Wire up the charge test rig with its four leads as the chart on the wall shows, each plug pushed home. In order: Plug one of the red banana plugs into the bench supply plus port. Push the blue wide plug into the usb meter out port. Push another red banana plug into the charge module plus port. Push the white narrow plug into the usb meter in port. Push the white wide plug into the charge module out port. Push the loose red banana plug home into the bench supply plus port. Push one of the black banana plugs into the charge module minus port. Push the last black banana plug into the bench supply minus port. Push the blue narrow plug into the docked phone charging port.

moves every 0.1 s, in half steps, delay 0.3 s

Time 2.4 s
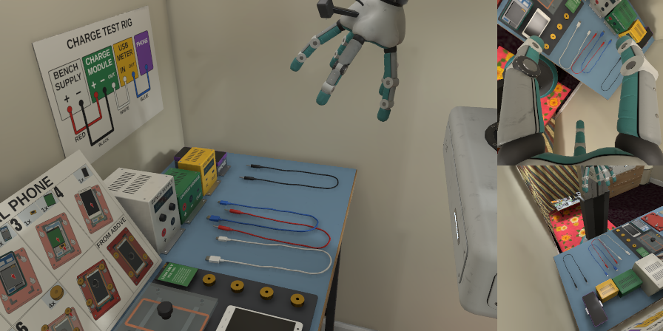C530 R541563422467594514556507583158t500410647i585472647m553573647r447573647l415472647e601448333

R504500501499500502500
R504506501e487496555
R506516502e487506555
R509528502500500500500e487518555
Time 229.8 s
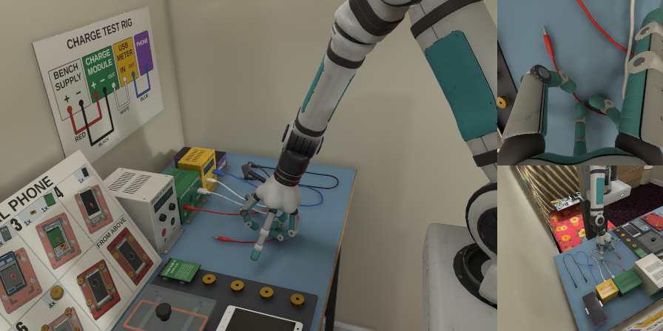C530 R504658444466594499594534504030t500477633i611464631m513518633r487518632l391465633e564514396

R429494492500508500500
R446498492502506501500
R466498495500504503500
R487500498
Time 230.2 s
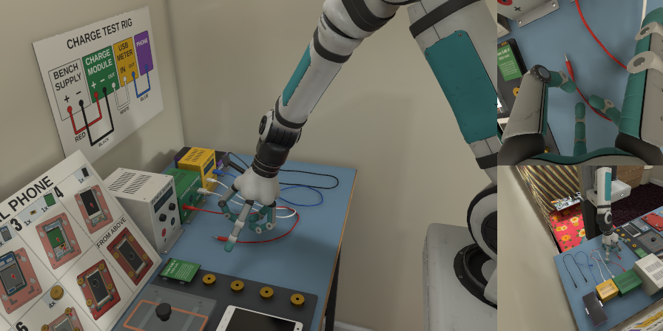C530 R491652443466594500594534498030t500477633i611464631m513518633r487518632l391465633e561512391

hold
R506502499500500500500
hold
hold
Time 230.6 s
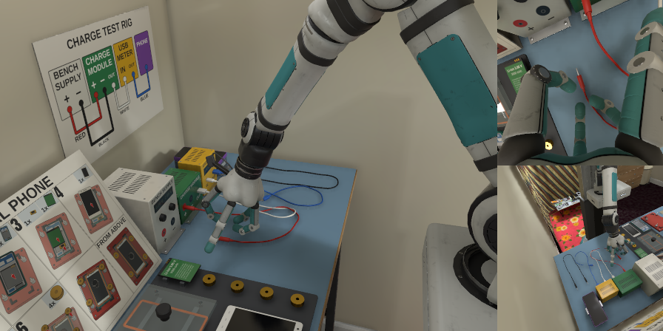C530 R484652442466594502594534496030t500477633i611464631m513518633r487518632l391465633e557514390

R495516494500508500500
R488532486500514500500
R491536488499510502500
R499528494
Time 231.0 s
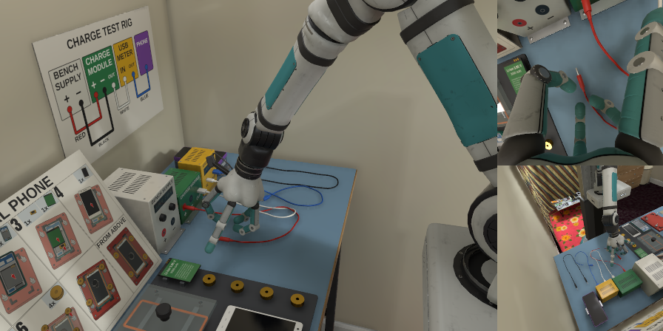C530 R484652442466594502594534495030t500477633i611464631m513518633r487518632l391465633e557514390

R504522501
R506518502
R506516502
R506512502
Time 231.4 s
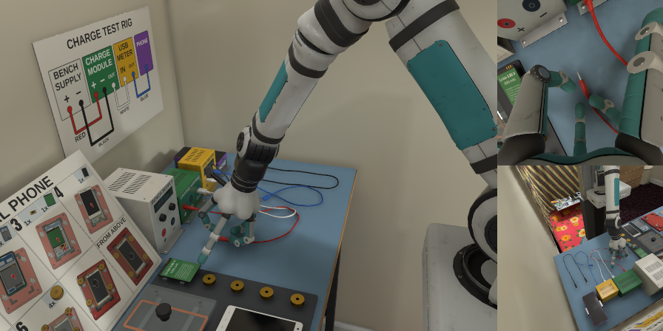C530 R482659441466594504593534489030t500477633i611464631m513518633r487518632l391465633e553517392

R506510502
R506508499
R504506498500500500500
hold
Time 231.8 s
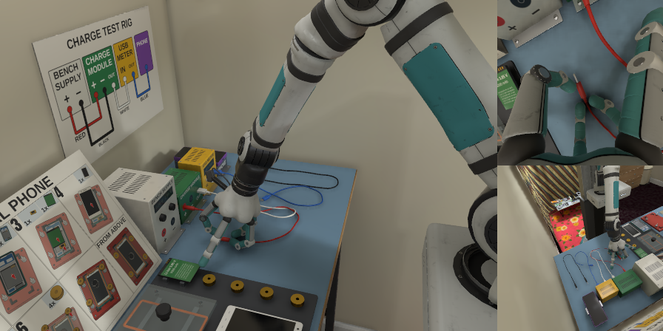C530 R482661442466594504593534489030t500477633i611464631m513518633r487518632l391465633e552519394

hold
hold
R506504499
R506506499
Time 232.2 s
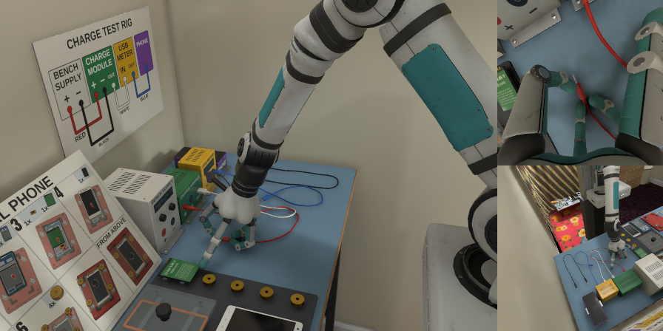C530 R482662442467594504594534489029t500477633i611464631m513518632r487518632l391465633e552519394

R504506498
R504506498
Rr500501501
Rm500501501
R504506498
hold
Rt500502500m499500501r501500501
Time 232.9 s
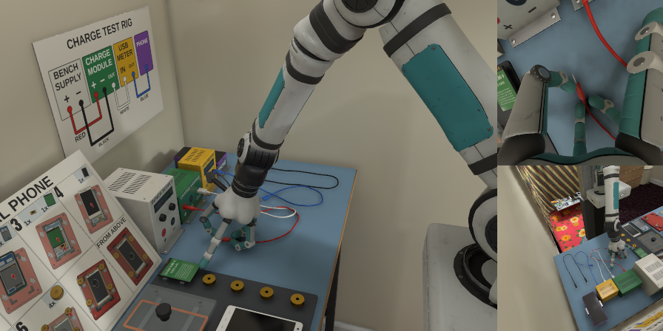C530 R482662442467594504594533489029t500477633i611464631m513518632r487518632l391465633e552519394

R504508498t500505500m497497500r503497500
Rm497496500
Rt500505500m497496500r503496500
Rt500505500m497496500r503497500
Rt500505500m497496500r503497500
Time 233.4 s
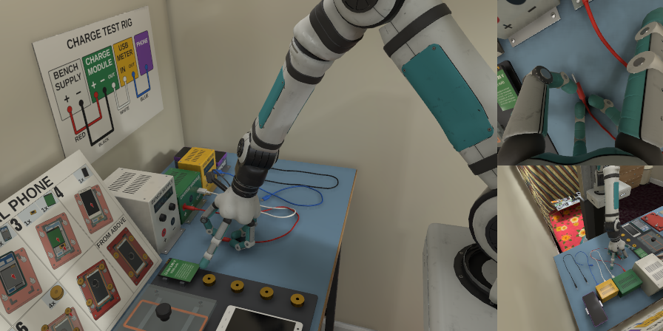C530 R482662442467594504594533489025t500480633i611464631m513516633r487517633l391465633e552519394

Rt500505500m496496500r503497500
Rt500504500m496496500r503497500
Rt500504501m499500499r503496500
Rt500504501r504496500
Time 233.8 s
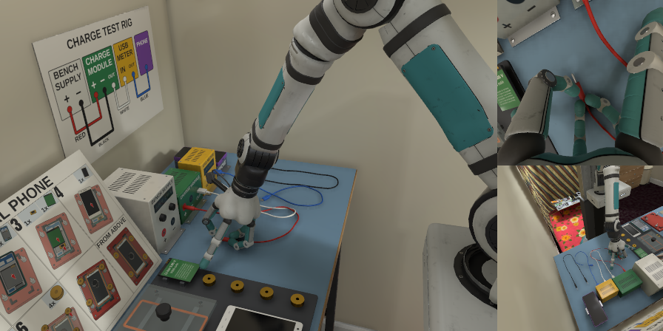C530 R482663442467594504594533489014t500486632i611464631m510512633r490513632l391465633e551519394

Rr504496500
Rt500503502r502499499
Rt500502502
Rt500502502
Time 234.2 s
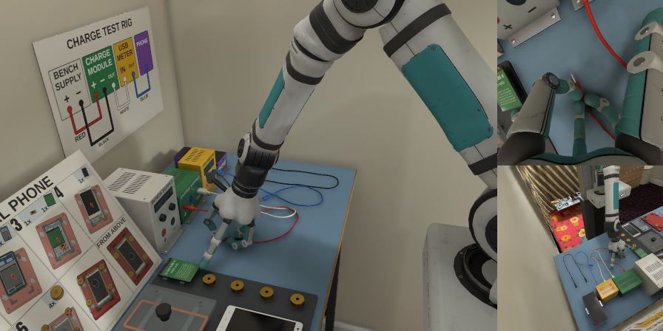C530 R482663442467594504594534489008t500492630i611464631m509512633r491510634l391465633e551519394

Rt500498502m498498499r503498498
Rt500499500i500501500m496496496r505495495l498499498
Rt500503498i497501503m494493494r507492493l502500501
Rt500504497i494502505m494493493r507492492l505501504
R504506498i494502505l505502504
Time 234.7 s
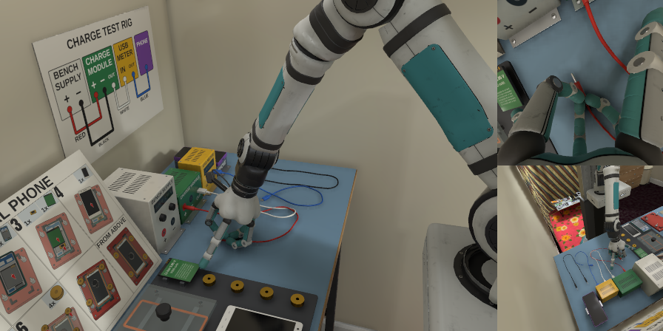C530 R482662442467594504594534489005t500497629i611464631m510513633r492510634l391465633e552519394

R504506498i494502505m494494494l504501503
R504506498t500503499i494502504
R504508498i496501503l501500500
Rr508493493
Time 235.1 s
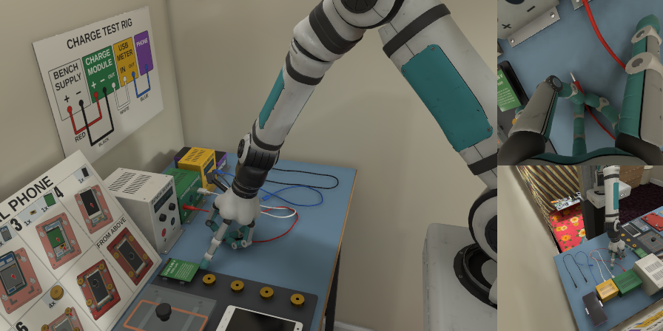C530 R482663442467594504594533489002t500498627i605466636m509510632r492508633l397466638e551519394

Ri497501502
Ri499500501
hold
Ri499500500l496499497
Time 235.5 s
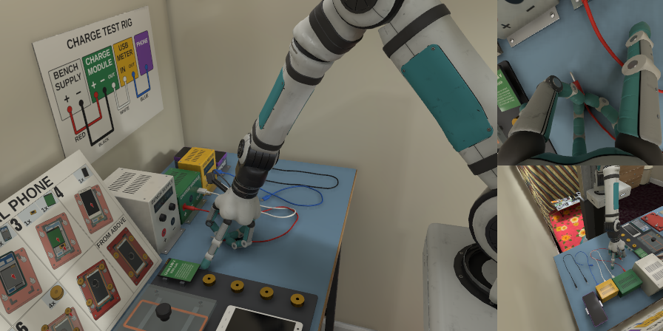C530 R482663442467594504594533489002t500498627i601467640m509510632r491508633l403468642e551520394

Ri500501500
Ri499501500
Ri497501502
hold
Ri496501502
Ri498500501
Ri499500500
Ri498501501
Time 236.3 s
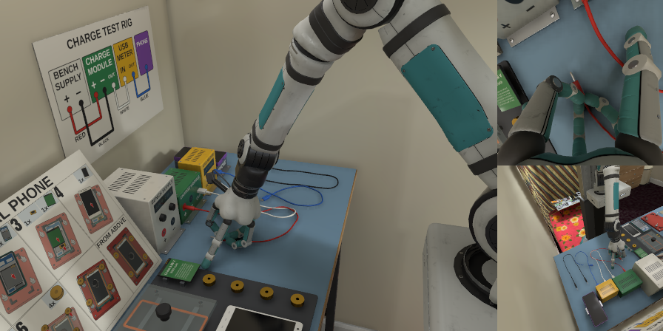C530 R482663442467594504594533489002t500498627i596469642m509510632r491508633l405469643e551520394

hold
R504504498i498501501
R504498498499500504500
R504492498i498500501
R506486499
R507478498t500504498
R504470498m494495494
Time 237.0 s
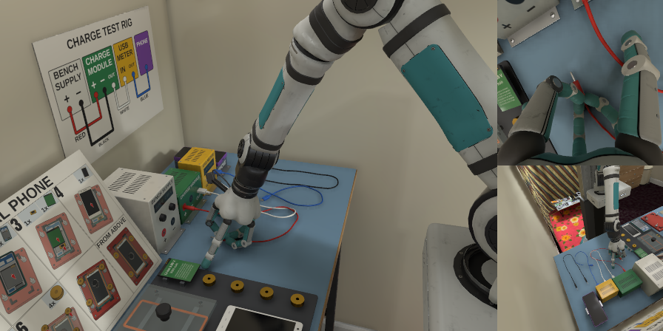C530 R482663442466594504593534489002t500498628i592470644m509510633r491508633l405469643e552519394

R504462498
R504458498t500504497
R504456501
R504462501
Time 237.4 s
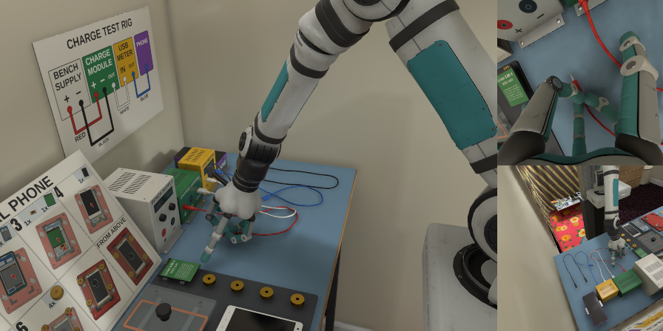C530 R482658442465594504593535489002t500498628i590470645m509509632r491508633l405469643e554517392

R506478499
R504494498
hold
hold
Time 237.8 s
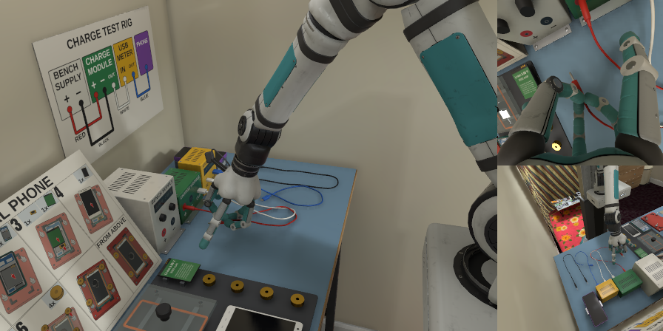C530 R482648442465594504593535489002t500498628i590470645m509509632r491508633l405469643e558512388

hold
hold
hold
hold
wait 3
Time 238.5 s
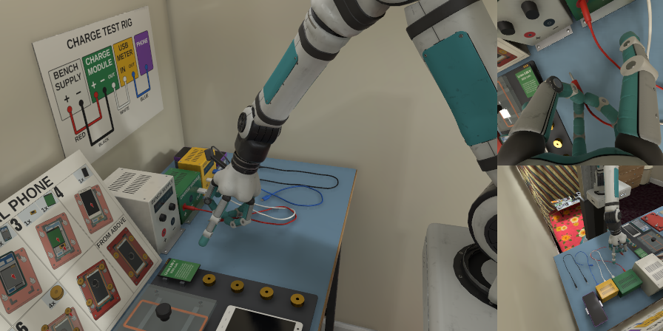C530 R482648442465594504593535489002t500498628i590470645m509509632r491508633l405469643e559512388

hold
hold
hold
hold
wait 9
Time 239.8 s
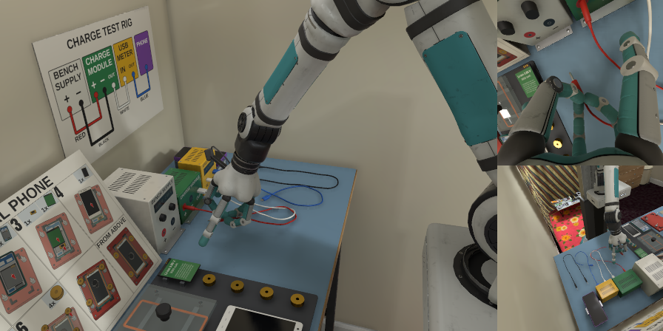C530 R482648442465594504593535489001t500498628i590470645m509509632r491508633l405469643e559512388

hold
hold
hold
hold
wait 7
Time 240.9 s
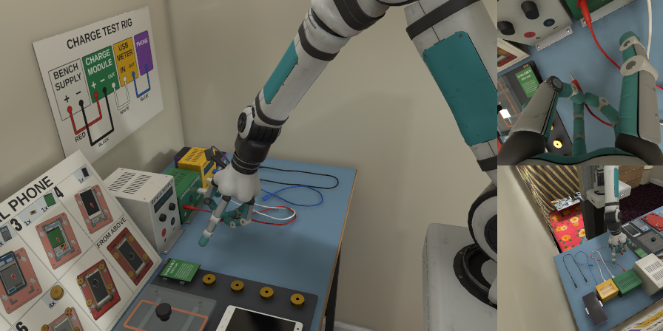C530 R482648442465594504593535489001t500498628i590470645m509509632r491508633l405469643e559512388

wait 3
Ri502500499l496499498
Ri491503504r509493493
Rl508503505
Ri491503504l509503505
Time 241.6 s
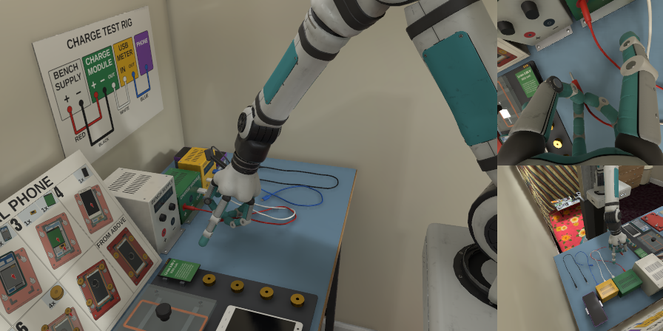C530 R482648442465594504593535489001t500498628i590470645m509509632r491507633l405469643e559512388

Ri491503503
Ri491503503l509503504
Ri491503503l509503504
Ri491503502l509503504
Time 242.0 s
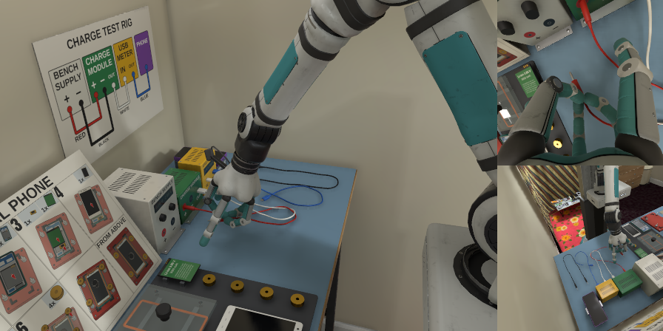C530 R482648442465594504593535489001t500498629i582473649m509509632r491507633l412471647e559512388

Ri491503502l509503503
Ri491503502l509503503
Ri491503501l509503503
Ri491503501l510503502
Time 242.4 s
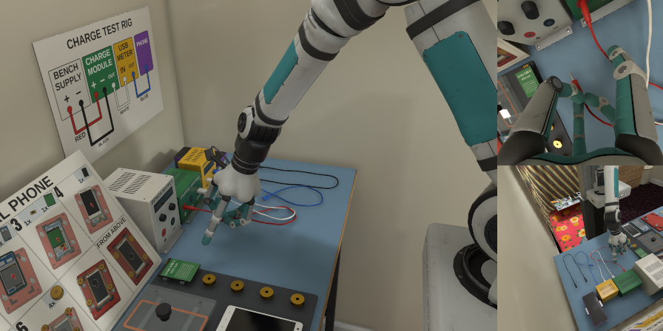C530 R482648442465594504593535489001t500498629i571477652m509509632r491507633l424475652e559512388

Ri491503501l510503502
Ri478507500l523507502
R501498496i478507499l522507501
R498496493i478507498l522507500
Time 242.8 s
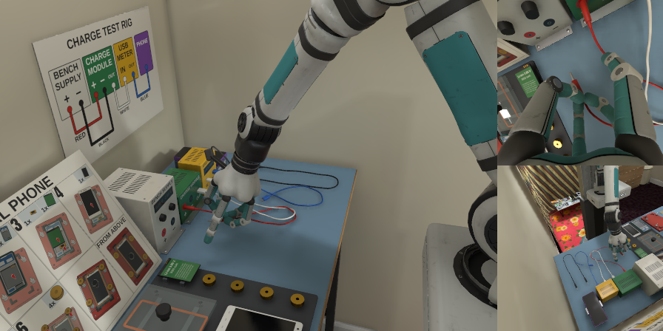C530 R482648442465594504593535489001t500498629i561480653m509509632r491507633l435479655e559512388

R496496492i479507496l516505499
R496496492i479507494m494495494l512504498
R496496492i483506494l508503498
R498496493i490503496l506502498
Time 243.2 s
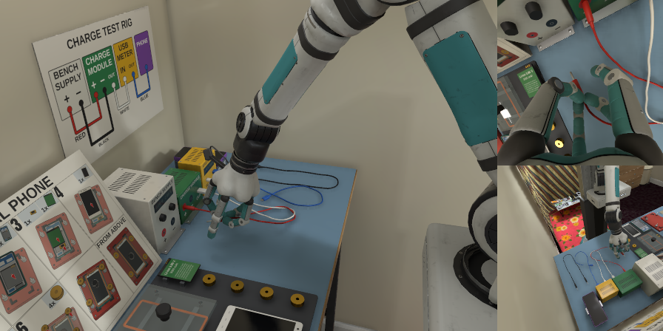C530 R481647441466594504593535489002t500498629i537488653m509509632r491507633l459487657e559512387

Rl506502497
Rl506502497
Rl506502497
Rl506502496
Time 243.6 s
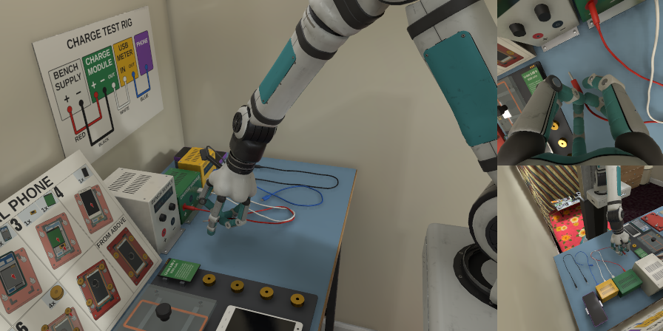C530 R480646439466594504593535489000t500500628i518494647m509509632r491507633l470490654e558511386

Rl506502496
Rl506502496
hold
hold
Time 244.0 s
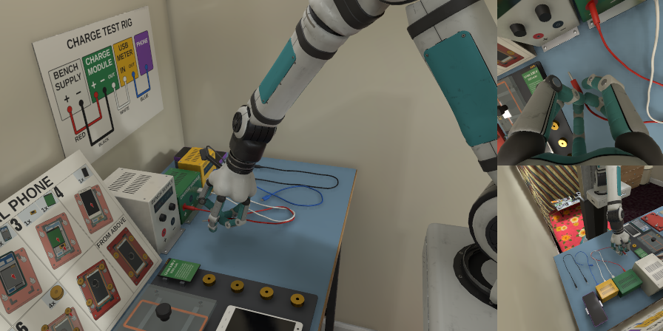C530 R480646439465594504593535489000t500500627i517494647m509509632r491507633l478493650e558511386

R495506494494502505500
R484510488486506509500
R473518483476510515500
R467522478470512520500
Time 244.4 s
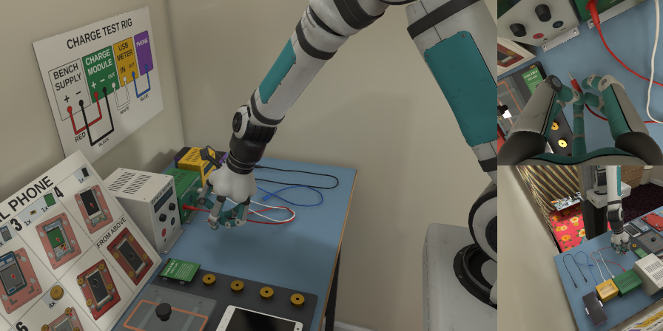C530 R480646439465594504593535489000t500500628i517494647m509509632r491507633l482494647e558511386

R459524477467514525500
R457524481469516529500
R461524489474514528500
R465520497481512523500
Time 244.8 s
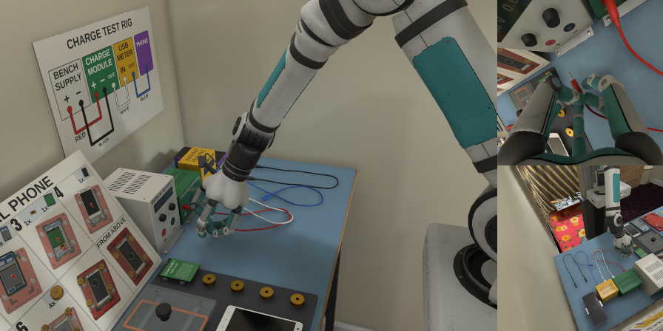C530 R472650435454588490587543474000t500500628i517494647m509509632r491507633l482494647e555515390

R473516500490506513500
R480512500498500506500
R488506499
R498504499
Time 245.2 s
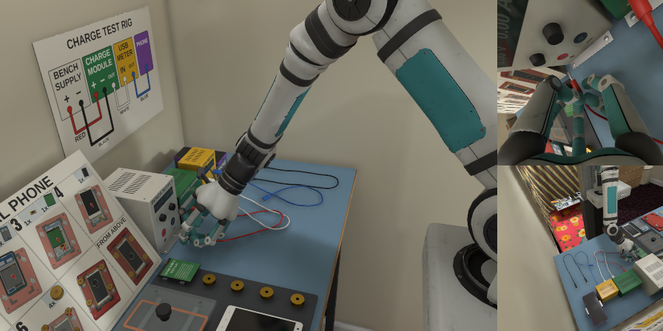C530 R462654433438576481575551458000t500500628i517494647m509509632r491507633l482494647e550522398

hold
hold
hold
hold
hold
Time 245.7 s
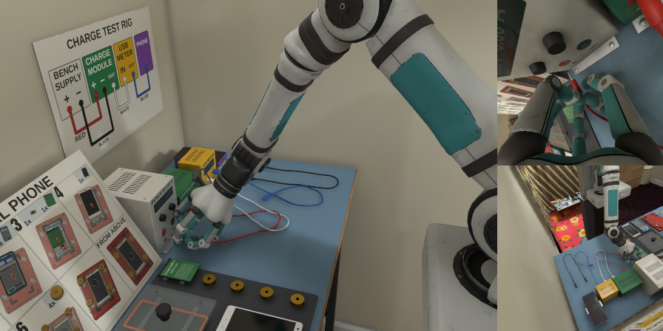C530 R460655433437575481575552459000t500500628i517494647m509509632r491507633l482494647e548525399

R499500502500502500500
R494500505
R492500504
R497500500
R501500498
hold
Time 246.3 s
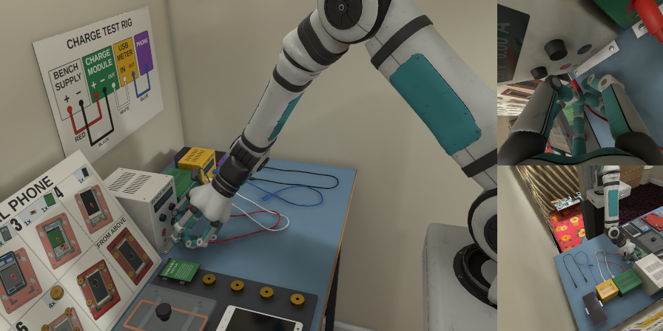C530 R458655435437575481574552458000t500500628i517494647m509509632r491507633l482494647e548525399

hold
hold
hold
hold
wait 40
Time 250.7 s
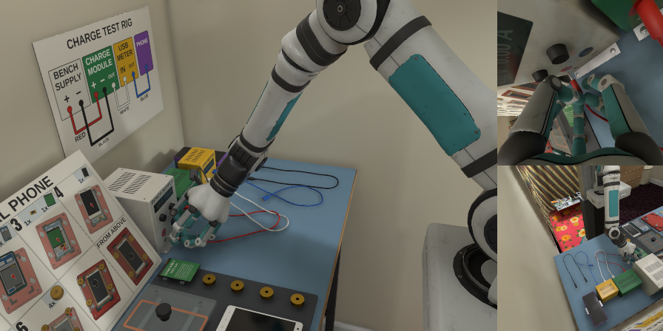C530 R458655435437575481574552458000t500499628i517494647m509509632r491507633l482494647e548526399

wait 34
R504498501498504499500
R504496501500506497500
R503496500
R501500498
R500502500
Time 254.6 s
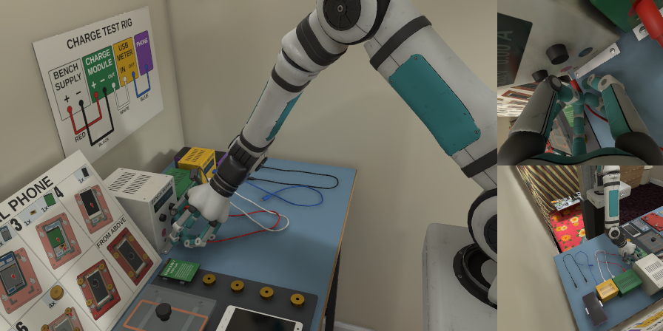C530 R458655435437575482574552457000t500499628i517494647m509509632r491507633l482494647e548525399

hold
R501500498
R500500497
hold
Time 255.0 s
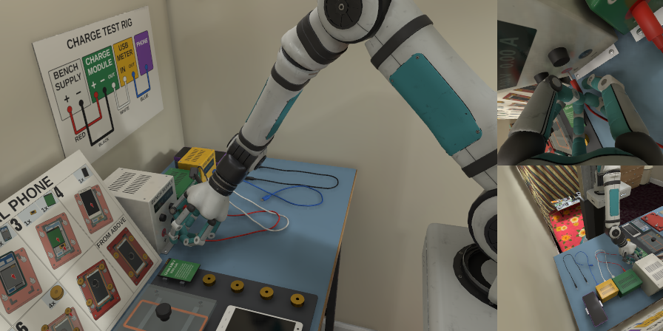C530 R457654435437576483574551456000t500499628i517494647m509509632r491507633l482494647e548525399

hold
R503500500
hold
hold
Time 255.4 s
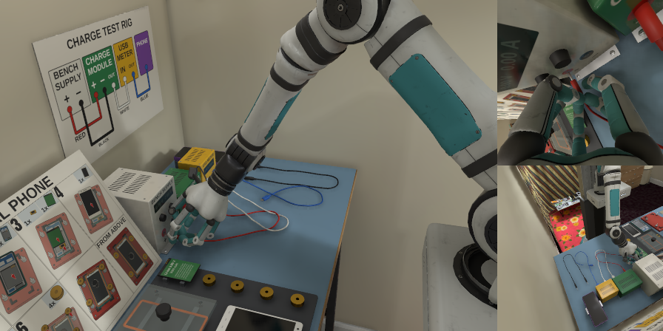C530 R457654435437576483574551456000t500500628i517494647m509509632r491507633l482494647e547525398

hold
hold
hold
hold
hold
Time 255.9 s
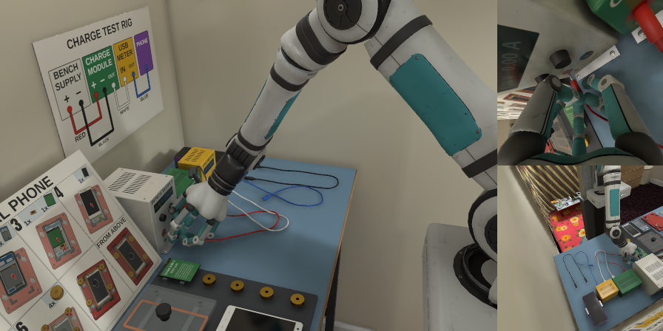C530 R457654435437576483574551456000t500500628i517494647m509509632r491507633l482494647e547525398

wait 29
R500500500
R497500500
R497500500499502502500
R497500500500502503500
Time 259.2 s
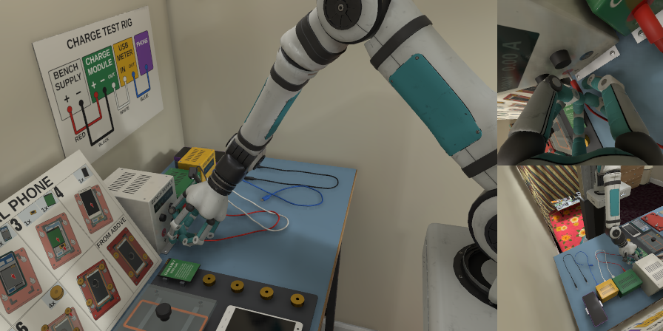C530 R457654435437576483574551456000t500500627i517494647m509509632r491507633l482494647e547525399

R496498502502502504500
R496498502502504504500
Rr508492492
hold
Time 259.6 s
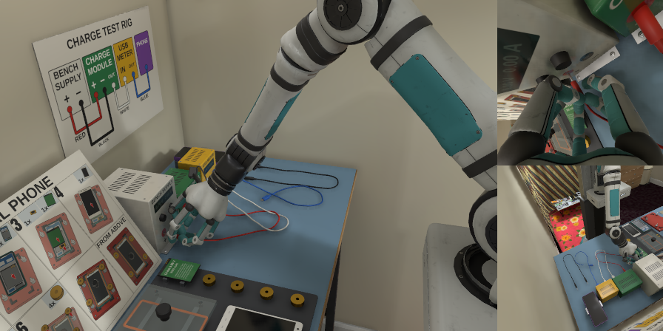C530 R457654436437575484573552455000t500500627i517494647m509509632r492508633l482494647e547525399

R496500502500500503500
hold
hold
R501500498
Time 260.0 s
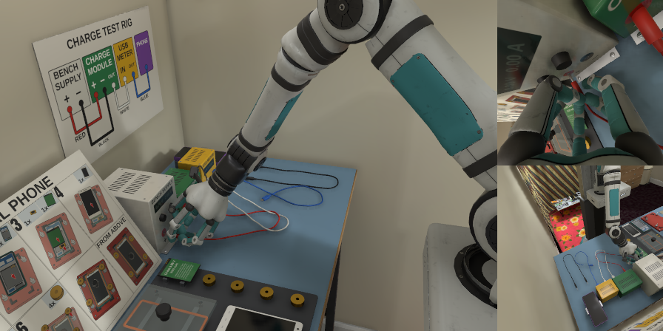C530 R456654436435575485572553454001t500500627i517494647m510509632r492508633l482494647e547525398

R504500498
R505500496
R508500496
hold
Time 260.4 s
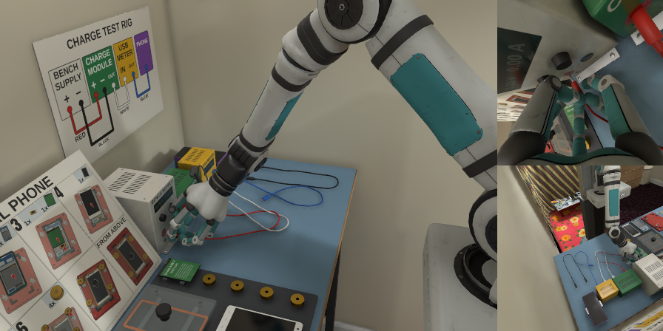C530 R456654436435574485571553455001t500500627i517494647m510509632r492508633l482494647e548525399

hold
hold
hold
hold
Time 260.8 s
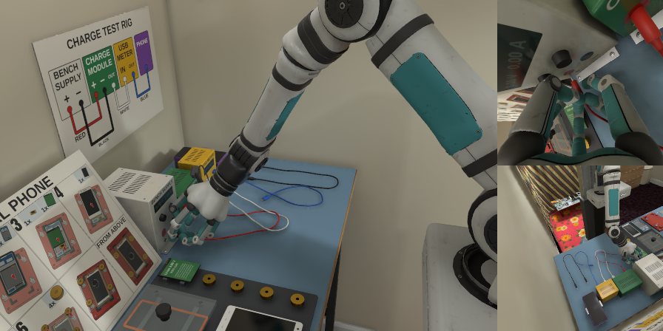C530 R457654436435574485571554454000t500500627i517494647m509508632r491507633l482494647e548525398

hold
hold
R505502496
hold
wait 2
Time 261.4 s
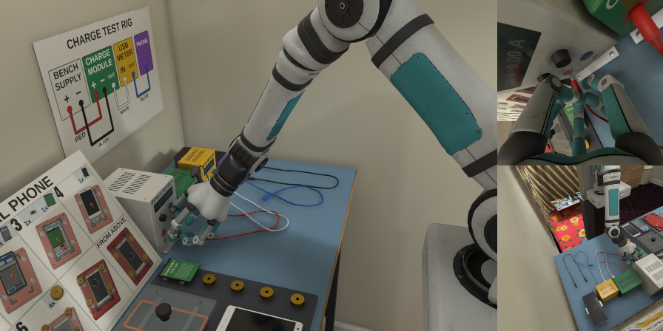C530 R457654436435574485571554454000t500500627i517494647m509508632r491507633l482494647e548525398

R504500498500502500500
R507500498
R504500498500502500500
hold
R500500500
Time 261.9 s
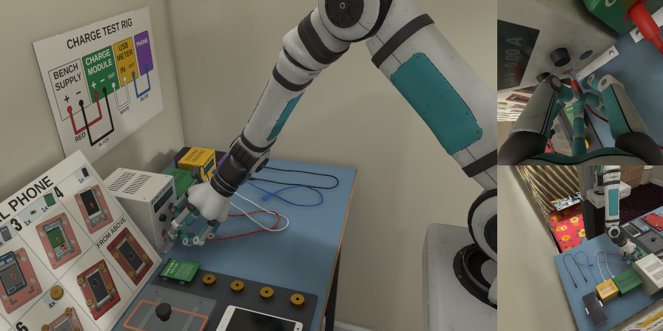C530 R457654435435574486571553454000t500500627i517494647m509508632r491507633l482494647e548524398

R500500500
hold
R501502498
R501502498
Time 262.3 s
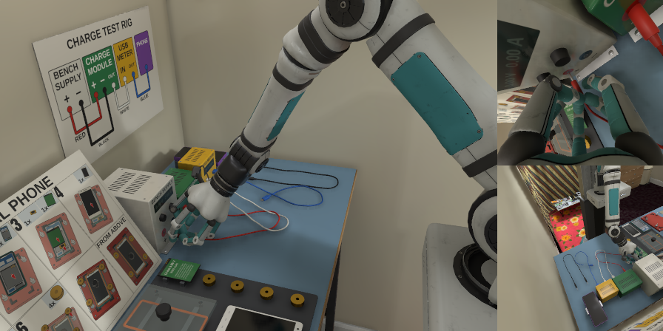C530 R457654436435574486571553453000t500500627i517494647m509508632r491507633l482494647e548524398

hold
hold
hold
hold
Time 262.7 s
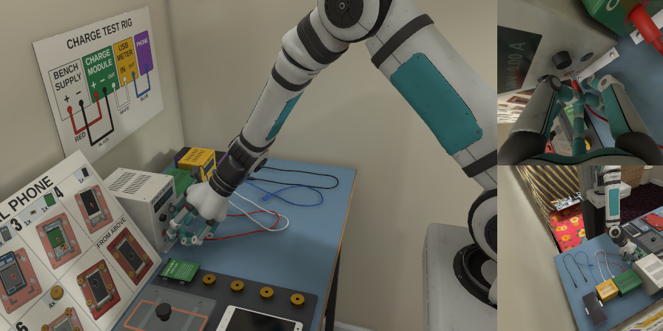C530 R456654436435574486571553453000t500500627i517494647m509508632r491507633l482494647e548525398

R500500500500502503500
R497500500501504506500
R496500499502504507500
R496500499503506510500
R494500501503506510500
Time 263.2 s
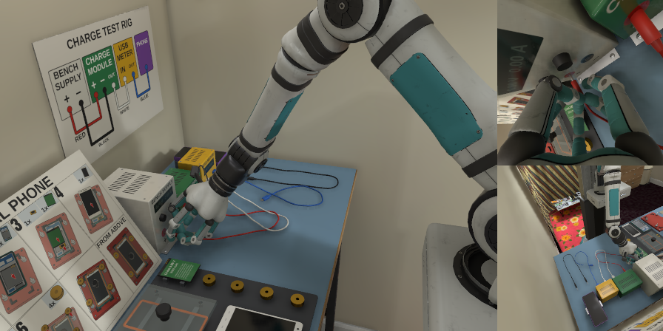C530 R456654436434574487569554453000t500500627i517494647m509508632r491507633l482494647e548525398

R493500502501506508500
hold
hold
R500500500502500501500
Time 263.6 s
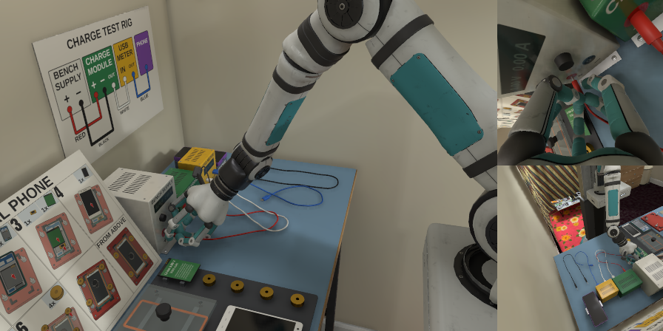C530 R455653436429570491564559451000t500500627i517494647m509508632r491507633l482494647e547525398

hold
hold
hold
hold
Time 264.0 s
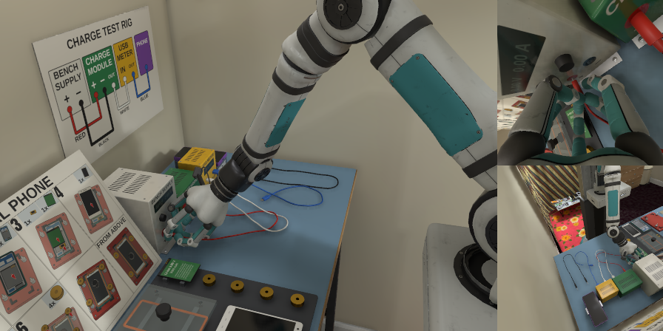C530 R454654436428569492563560451000t500500627i517494647m509508632r491507633l482494647e547525398

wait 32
R499498502500502503500
R495498504502504507500
R492498504501504508500
R491498506502504507500
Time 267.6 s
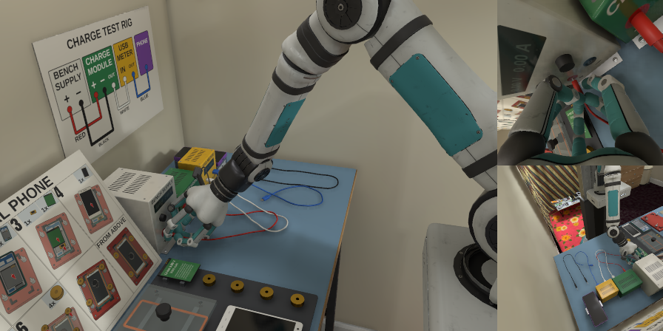C530 R454654436428569492563560451000t500500627i517494647m509508632r491507633l482494647e547525398

R489498504
R486498505500502503500
hold
hold
